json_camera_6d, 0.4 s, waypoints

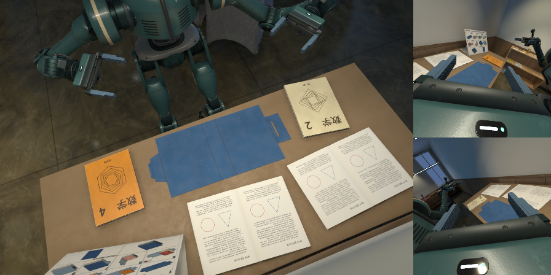R -283 -188 925, 98 18 -11, -20 95 -23, 110. L 269 -321 971, -66 72 -22, -75 -59 31, 110. Base. Camera 1878, -9 -45 -89
{"right": {"position": [-0.283, -0.188, 0.925], "rotation": [-0.065, -0.250, -0.966, -0.197, 0.952, -0.233], "gripper": 0.110}, "left": {"position": [0.269, -0.321, 0.971], "rotation": [-0.094, -0.372, -0.923, -0.749, -0.585, 0.312], "gripper": 0.110}, "base": [0.000, 0.000, 0.000]}

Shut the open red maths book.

{"right": {"position": [-0.279, -0.168, 0.928], "rotation": [-0.072, -0.168, -0.983, -0.205, 0.967, -0.150], "gripper": 0.070}, "left": {"position": [0.265, -0.303, 0.970], "rotation": [-0.057, -0.320, -0.946, -0.751, -0.610, 0.252], "gripper": 0.070}, "base": [0.000, 0.000, 0.000]}
